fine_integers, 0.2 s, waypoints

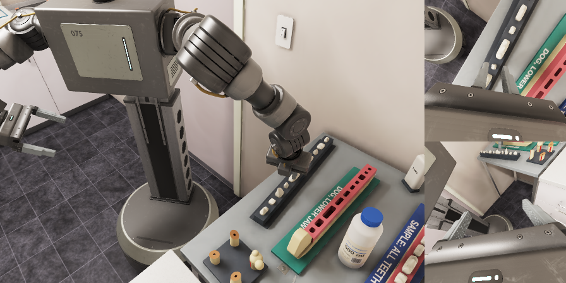R 355 -71 252, -31 79 -52, 95 28 -15, 110. L 244 563 91, -33 9 -94, 26 97 0, 28. Base. Camera 874 498 764, -72 -18 -66, -20 98 -5
35487,-7077,25209,-13827,-16847,-5909,11000,24364,56256,9131,-3607,-27711,-698,2772,0,0,0

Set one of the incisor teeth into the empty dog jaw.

35487,-7082,25201,-13824,-16849,-5910,11000,24444,56138,8117,-3615,-27709,-644,2772,6,0,-4
